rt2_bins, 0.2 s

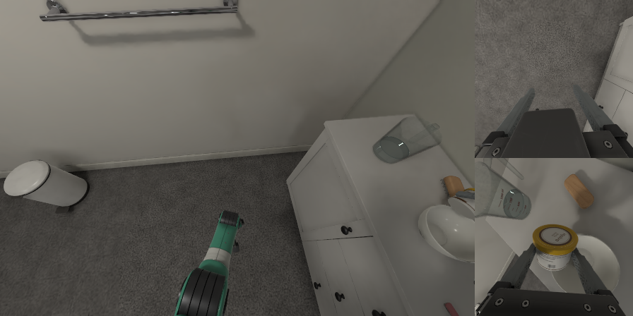R 127 -712 1036, 44 -10 -89, -87 -27 -40, 68. L 337 -21 712, 0 0 -100, 0 -100 0, 80. Base. Camera 261 -22 1538, 44 -16 -88, -34 -94 0

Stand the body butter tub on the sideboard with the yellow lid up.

0 147 134 124 100 121 133 58 128 128 128 128 128 128 0 128 128 128
